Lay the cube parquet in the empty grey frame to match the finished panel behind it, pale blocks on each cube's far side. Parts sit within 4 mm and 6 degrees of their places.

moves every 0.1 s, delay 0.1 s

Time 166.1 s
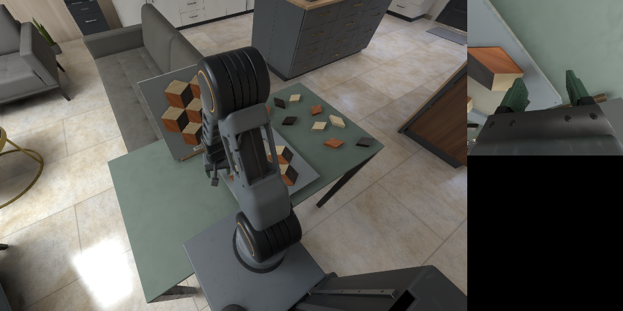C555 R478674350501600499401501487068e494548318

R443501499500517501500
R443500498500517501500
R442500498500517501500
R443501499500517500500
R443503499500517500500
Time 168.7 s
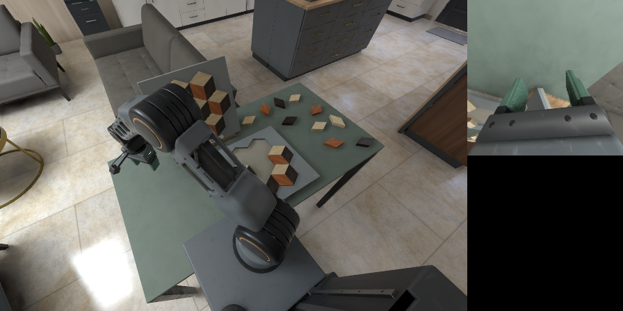C555 R414662354500600499403500526068e469562314

R500501511500484500500
R501502509500487500500
R501501507500490500500
R501501504500494500500
R500501502
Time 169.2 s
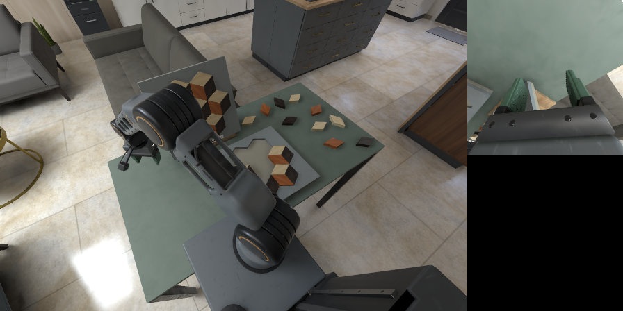C555 R414663358500600499400500504068e469564316

hold
hold
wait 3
R500493500
R500486498
R500478491
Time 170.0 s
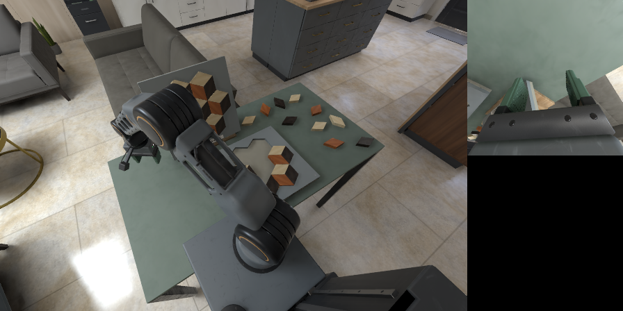C555 R414661358500600499400500504068e470562316

R499475481
R499477466
R498482454
R498490449
R498497451
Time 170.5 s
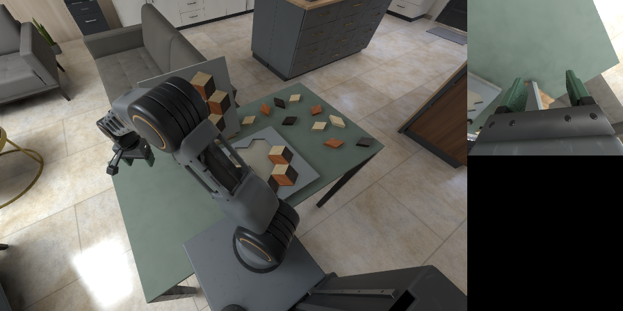C555 R413651343500600500400500504068e474553305

R499500460
R499500470
R500500482
R500500491
R500500498500499500500
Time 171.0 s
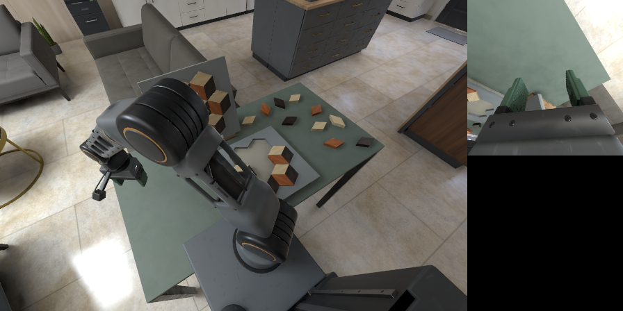C555 R413651326500600500400500504068e475550299

hold
R500500500
hold
hold
R504500502500499500500
R510501505500498500500
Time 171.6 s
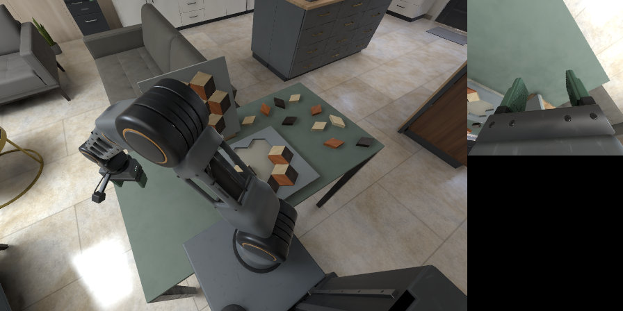C555 R414650326500600500400500503068e476549298

R523502511500494500500
R536504516500490500500
R545505520500488500500
R548506522500487499500
R549507524500486499500
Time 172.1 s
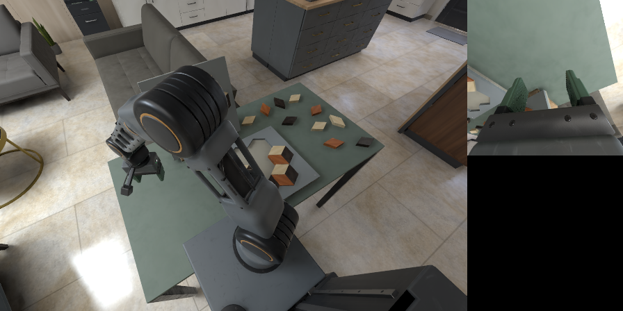C555 R432653334500600500401500486068e484545301

R549507525500486500500
R548508526500486500500
R547509526500486499500
R547510527501485499500
R547511528501485500500
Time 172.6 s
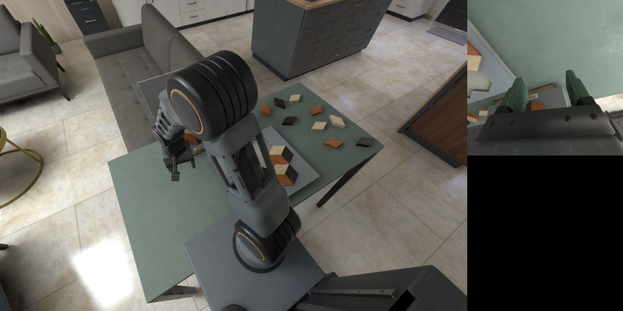C555 R456657348500600499408500461068e494543306

R548511529500485500500
R546512529500485499500
R545512530501485499500
R545513531501485499500
R544512533500485500500
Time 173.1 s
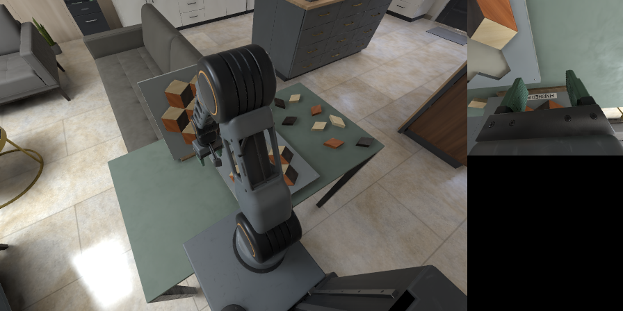C555 R480663363500600500422500438068e502545316

R544513533500484500500
R544513535501484499500
R542513536501484499500
R541513537500484499500
R540513538500484500500
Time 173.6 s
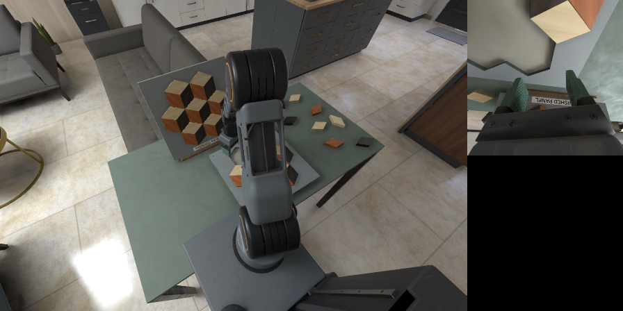C555 R502670380500600499442499418068e511552329

R538512539500484500500
R537512541501483500500
R535511543501483499500
R533511544501483499500
R529511547500483499500
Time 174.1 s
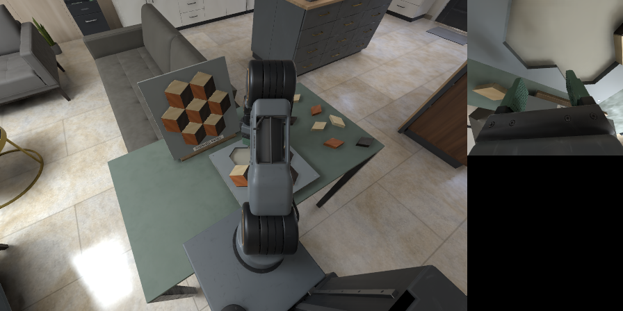C555 R521676401500600499469499405068e520565342

R524510548500483500500
R516509551501483500500
R507508553501483500500
R494508550501483500500
R483507545501484500500
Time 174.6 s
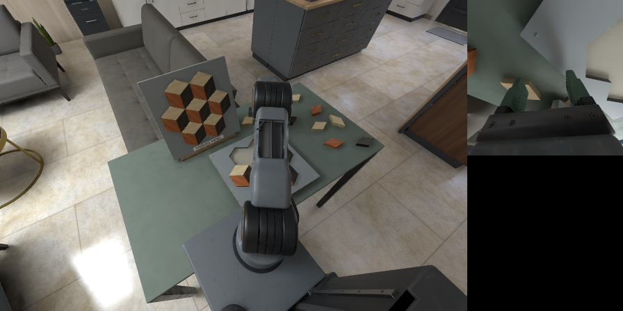C555 R528681427500600499499499400068e523588353

R478505534501487500500
R479504523500490500500
R485503512500494500500
R492502506501497500500
R497501502501499500500
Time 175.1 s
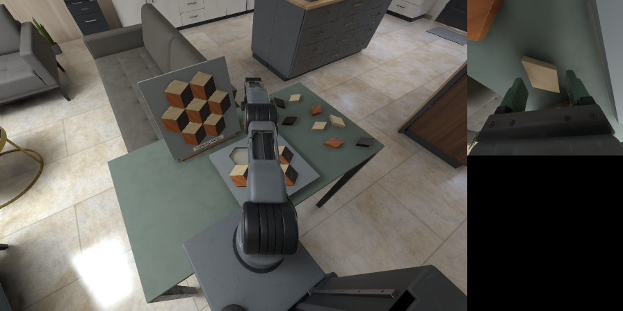C555 R520683437500600499515499401068e519606357

hold
hold
hold
hold
R500505500
R499510500
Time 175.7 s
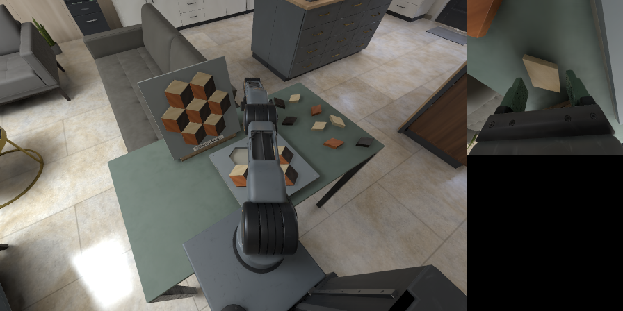C555 R520683438500600500515500401068e519606357

R499511500
R500507500
R500504500
hold
hold
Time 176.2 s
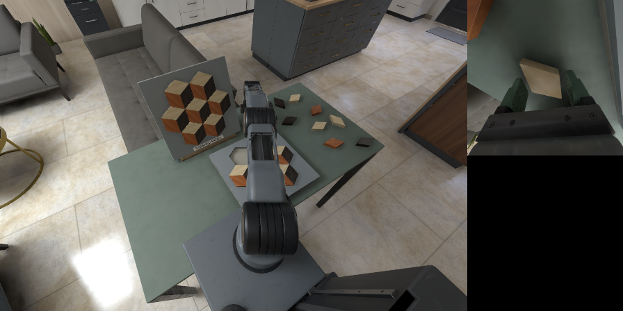C555 R520687438500600500515500401068e519609357

R500499500
R500499500500500500480
hold
hold
hold
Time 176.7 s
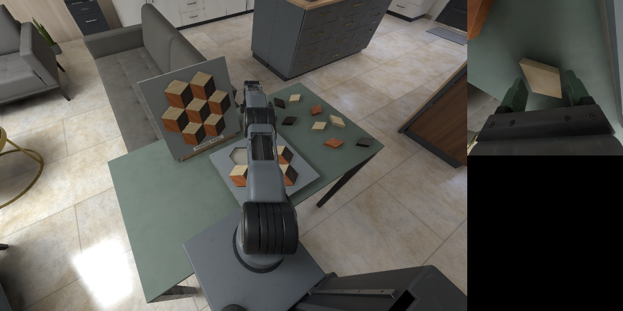C555 R520687438500600500515500401059e519609357

hold
hold
hold
R500500500500500500496
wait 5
R500493500
R501485499
R504476494
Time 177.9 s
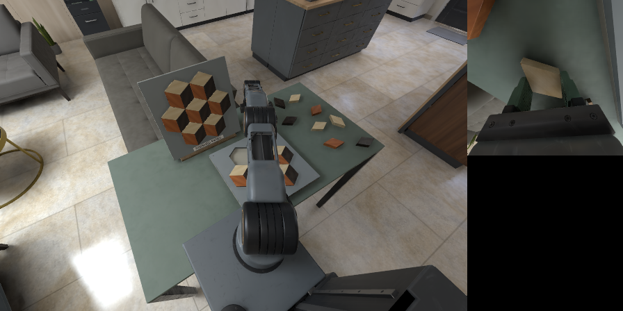C555 R520683437500600500515500401051e519606357

R508473486500501500500
R513474473500502500500
R516480460499503500500
R514489451499503500500
R507496447499503499500
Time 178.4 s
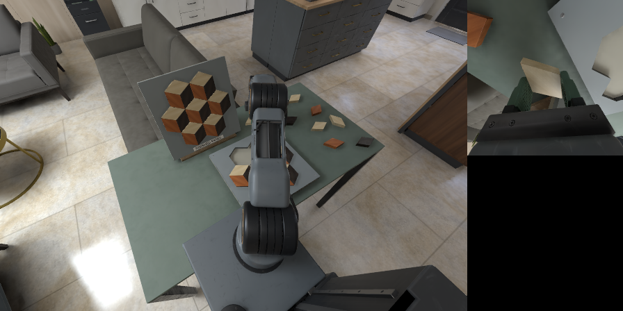C555 R526673422499600500512500401051e522579350

R497500446499503499500
R488500448499504500500
R479502450499503500500
R473503454499503500500
R468505459500503500500
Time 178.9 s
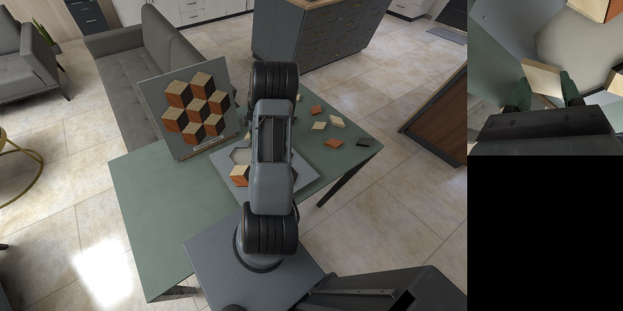C555 R519673396500600500506500400051e518561338

R467506465500503500500
R471507474
R477507481499501500500
R486506490
R493504495
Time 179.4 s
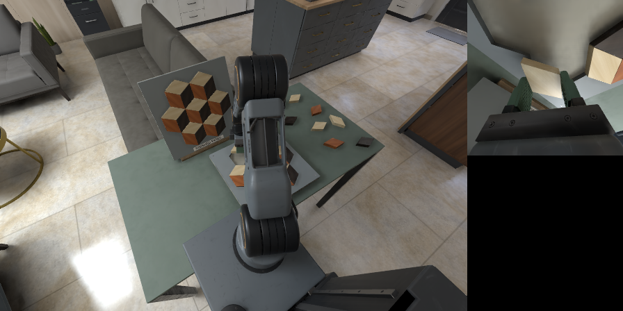C555 R506676384501600500503500400051e512557335

hold
hold
hold
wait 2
R500504500
R500508500
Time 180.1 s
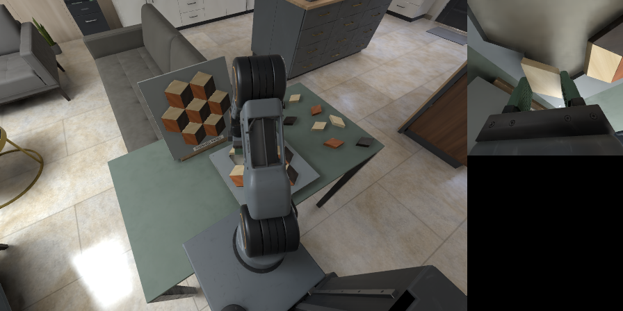C555 R505677383501600500503499400051e511558335

R500512500
R500512500
R500510501
R499506503
R499504502
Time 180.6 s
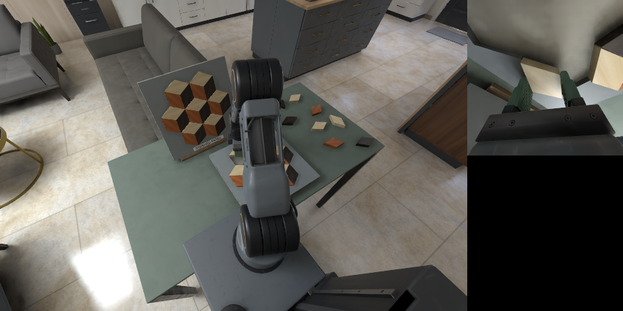C555 R505683384501600499503499400051e511561338

hold
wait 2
R500500501500500500510
R500500501500500500507
hold
hold
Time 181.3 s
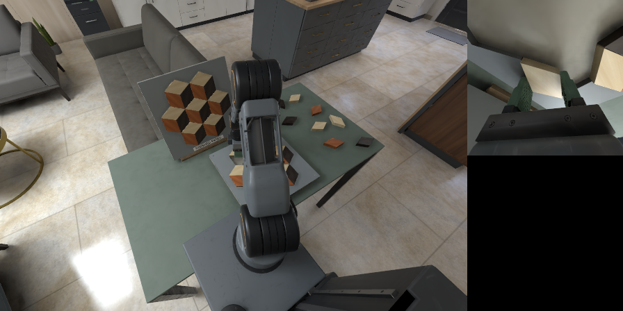C555 R505683384501600499503499400059e511562339

hold
hold
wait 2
R499493500500500500510
R498485498500501500500
R491477490500506500500
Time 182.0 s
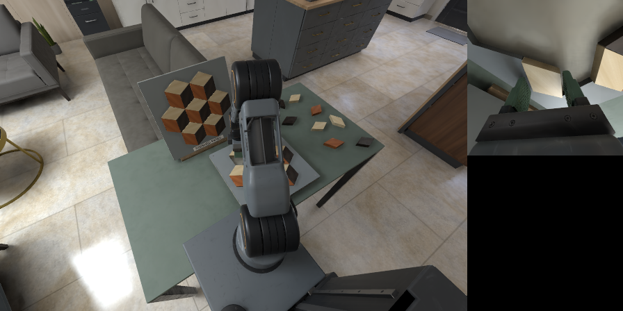C555 R504680384501600499502499400058e511560337

R484473480500511500500
R477475472500514501500
R475481470500515501500
R481490478500512500500
R489497488500507500500
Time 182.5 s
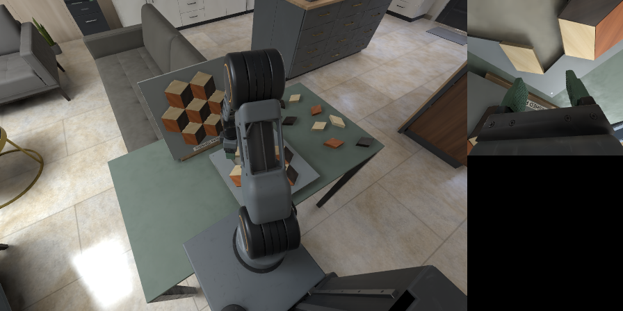C555 R495670372500600500480500402068e507550325

hold
R499500499
R500500500
hold
hold
B494500500
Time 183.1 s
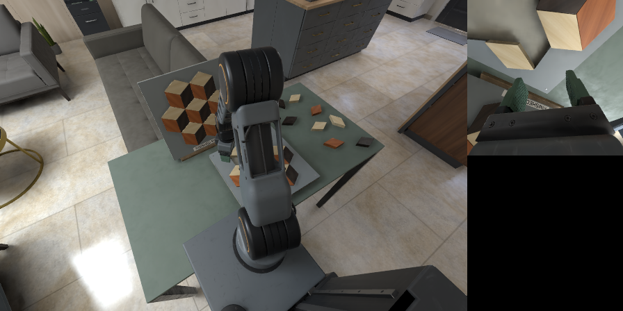C555 R493670371500600500478500402068e506549324

B484500500
B471500500
B460500500
B450500500
B442500500
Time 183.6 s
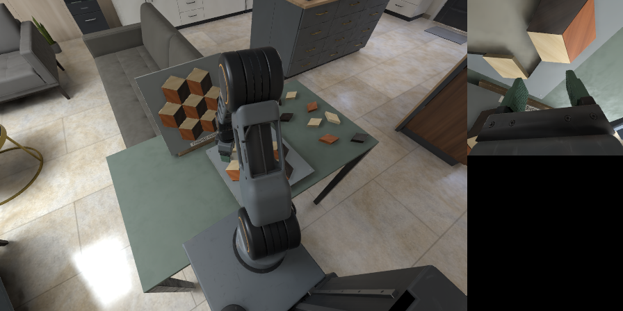C555 R494670370500600500478500402068e508549322

B437500500
B433500500
B431500500
B431500500
B435500500
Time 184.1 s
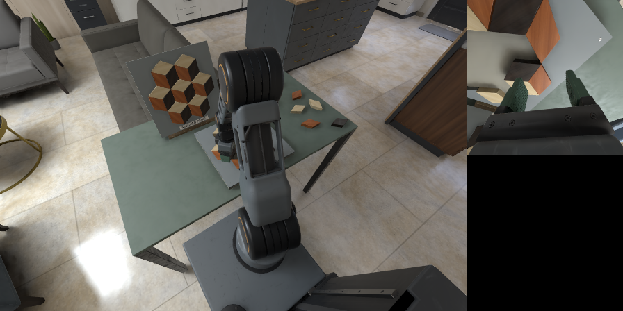C555 R493670371500600500478500402068e508549322

B441500500
B447500500
B456500500
B466500500
B478500500
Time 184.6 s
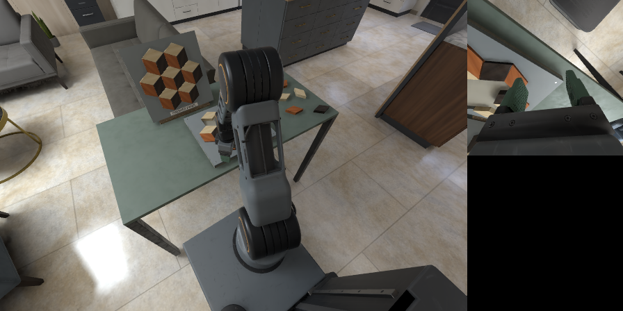C555 R493670371500600500478500402068e506549324

B490500499
B499500495
B505500488
B507500478
B510500468
